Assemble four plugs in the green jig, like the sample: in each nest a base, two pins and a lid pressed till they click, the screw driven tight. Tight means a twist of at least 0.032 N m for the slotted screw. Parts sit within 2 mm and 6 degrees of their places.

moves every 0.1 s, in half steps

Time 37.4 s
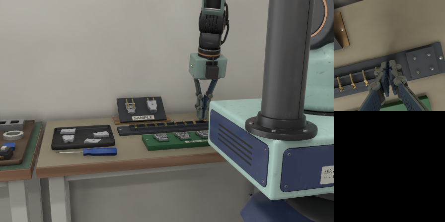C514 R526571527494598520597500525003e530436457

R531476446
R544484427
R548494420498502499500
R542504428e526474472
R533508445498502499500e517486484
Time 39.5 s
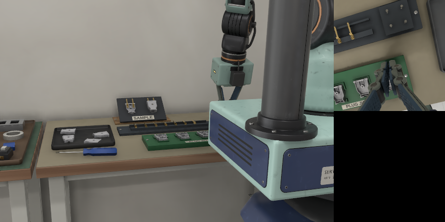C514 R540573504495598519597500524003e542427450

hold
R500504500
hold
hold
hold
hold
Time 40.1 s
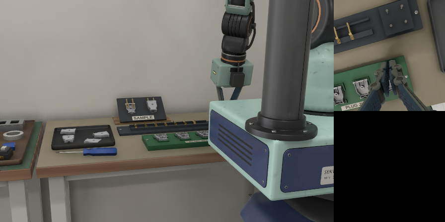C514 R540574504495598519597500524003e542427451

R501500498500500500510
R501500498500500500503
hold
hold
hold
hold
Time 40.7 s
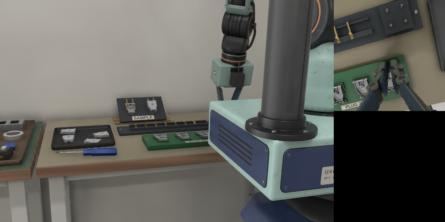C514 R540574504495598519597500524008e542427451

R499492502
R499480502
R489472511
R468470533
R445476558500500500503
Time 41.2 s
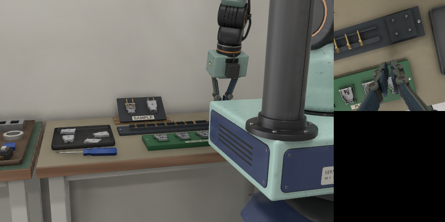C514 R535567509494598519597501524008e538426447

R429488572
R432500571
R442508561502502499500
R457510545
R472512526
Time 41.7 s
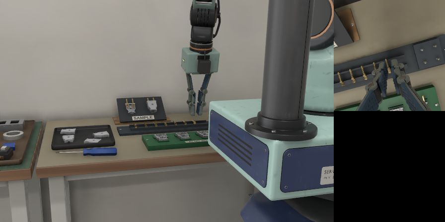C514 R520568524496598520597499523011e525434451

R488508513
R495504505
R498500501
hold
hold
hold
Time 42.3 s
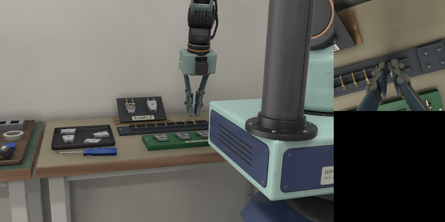C514 R519569525496598520597500523011e524436453

R498512499500498500500
R498522501499496502500
R499522502
R502518501500498500500
R500512500
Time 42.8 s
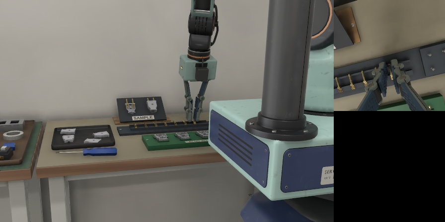C514 R519574526495598520597500526011e525438456

hold
hold
R500502500500500500489
hold
hold
R500500500
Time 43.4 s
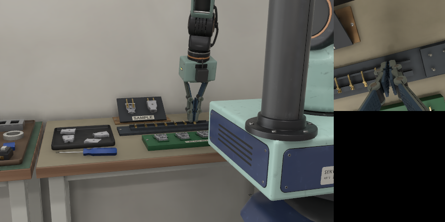C514 R519574526495598520597500526003e525438456

hold
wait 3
R500486500
R503474497
R520470472
R539476448
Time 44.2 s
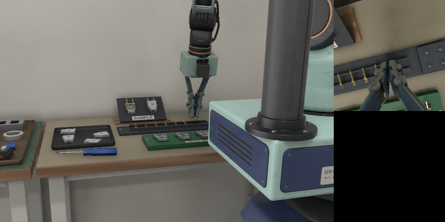C514 R520570523495598520597500526003e526435453

R551484431500502500500
R558494422
R551504431498502499500
R539508446498502499500
R526510463498502499500
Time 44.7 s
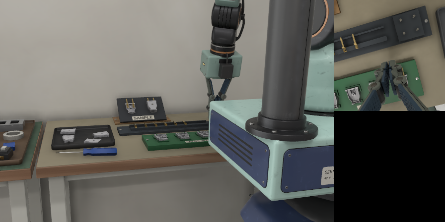C514 R533569505495598520597500524003e538425446

R515510481
R506508491
hold
hold
R498506499
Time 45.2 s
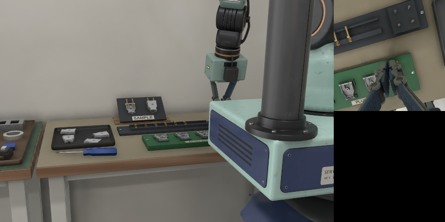C514 R535570503495598520597500524003e539425446

R498514499498498499500
R498514499
R500510500
hold
R500504500
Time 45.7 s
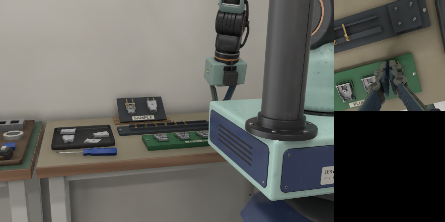C514 R535573503495598519597500524003e540426449

hold
hold
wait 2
R500502500
R500504500
hold
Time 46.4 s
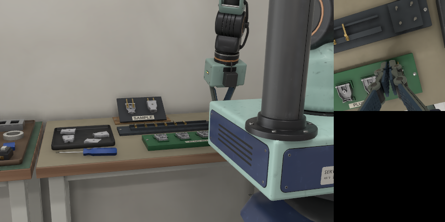C514 R535573503495598519597500524003e540427449

hold
hold
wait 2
R502500499
hold
hold
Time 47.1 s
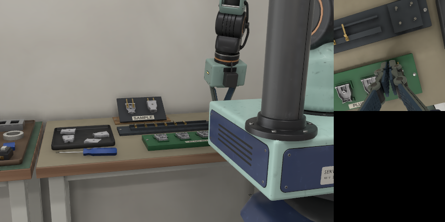C514 R535574503495598519597500524003e540427450

hold
R501500496500500500510
R501500496500500500503
hold
R500500500
hold
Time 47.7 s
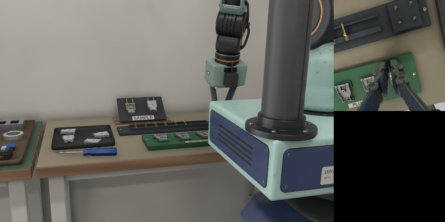C514 R535574502495598519597500524008e540427450

hold
R500492500
R500480500
R486470513
R459468537
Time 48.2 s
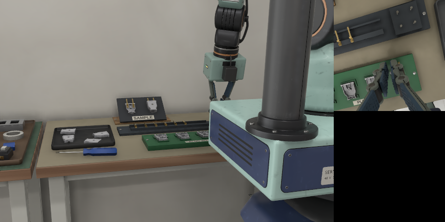C514 R533569504495598519597501524008e539425446

R435476559500500500503
R419490572
R422502568
R435508557502502501500e446538515
R454510542e462532513
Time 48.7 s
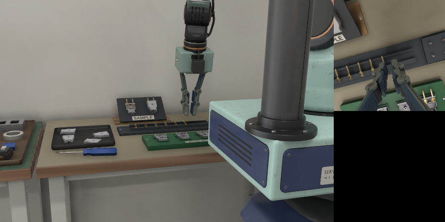C514 R514568521495598519597500524011e523433448

R471512523e480520511
R486510513502500501500e494510509
hold
hold
hold
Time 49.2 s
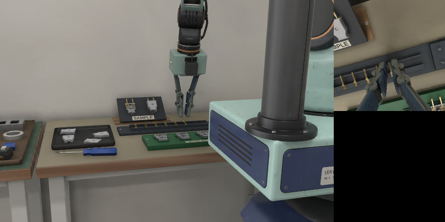C514 R512569523495598520597500523011e520437450

R500510500502498501500
R499520502502496501500
R499522502
R499518502
R498512499
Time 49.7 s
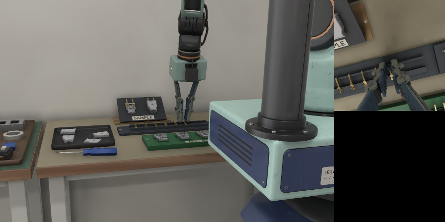C514 R511574524495598521597500525011e521438453

hold
hold
R502500501500500500489
hold
hold
hold
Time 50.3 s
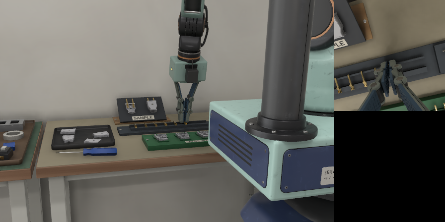C514 R512574524494598521597500525003e521439453

hold
hold
R500486500
R502474494
R516470471
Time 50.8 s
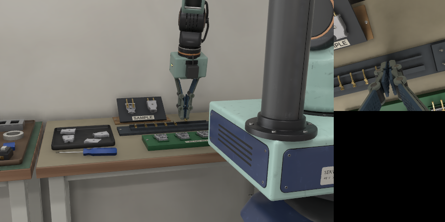C514 R512570523494598521597500525003e521437452

R531478444
R542486426
R548494420500502500500
R541500430
R533506445498502499500
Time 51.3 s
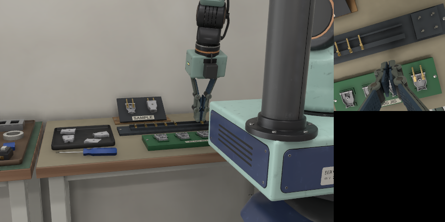C514 R523568504494597522597500524003e531426443

R522510464
R512510478
R505506489
hold
hold
hold
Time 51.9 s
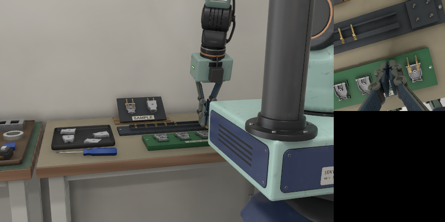C514 R525570500495598521597500524003e534425442

hold
hold
R499502502
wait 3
R499508502
R499514502498498501500
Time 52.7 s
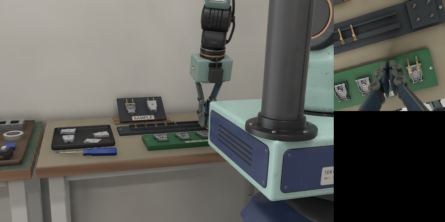C514 R525570500495598521597500524003e534425443

R499514502
R500508500
hold
R500504500
hold
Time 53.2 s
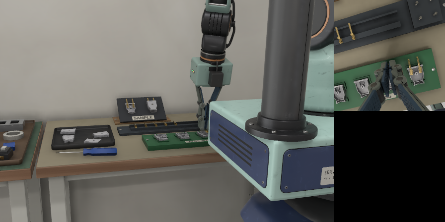C514 R525573500494598520597501525003e534427446

hold
hold
hold
R501502498
R501504498
R500504500
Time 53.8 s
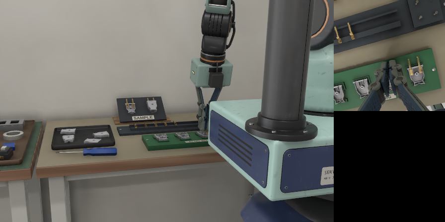C514 R525573500494598520597501525003e535427447

hold
hold
R500500500500500500510
R500500500500500500503
hold
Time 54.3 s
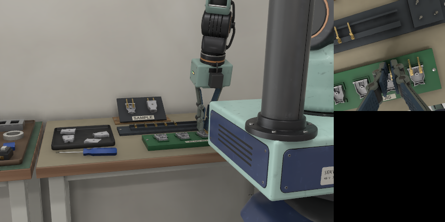C514 R525573500494598520597501525012e535427447

hold
hold
hold
R500496500
R500486500
R497474503
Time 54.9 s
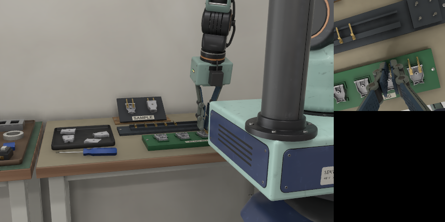C514 R525571500494598520597501525008e535426445

R477470525
R452472549501500498503e448512484
R435486567e436530500
R427496574500502500500e439540513
R437504566502502501500e451540520
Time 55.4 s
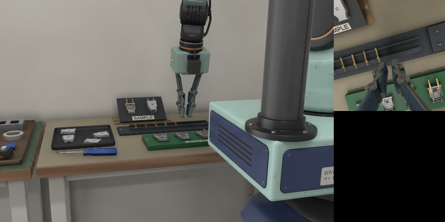C514 R511567515495598520597501524011e522431444

R449510551
R467512533
R482510520
R494506509
hold
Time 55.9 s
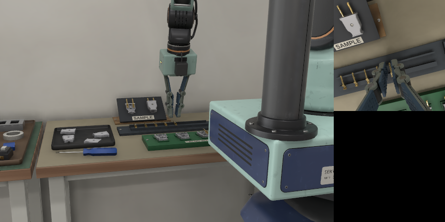C514 R504569522495598520597500524011e517437448

hold
R501500498500502500500
hold
R500500500
R500502500
R499510502500496500500
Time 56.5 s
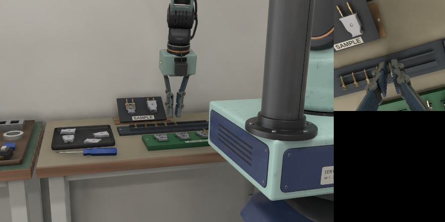C514 R504569522495598520597500523011e516437448

R498520501
R499522502
R500518500500498500500
R500510500
R500504500
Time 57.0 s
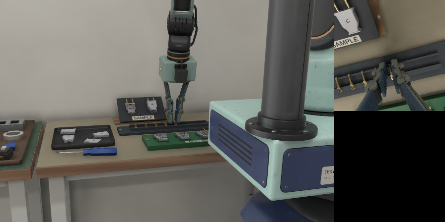C514 R504574522494598520597500526011e516440451

R500502500
R500502500500500500489
hold
hold
R500500500
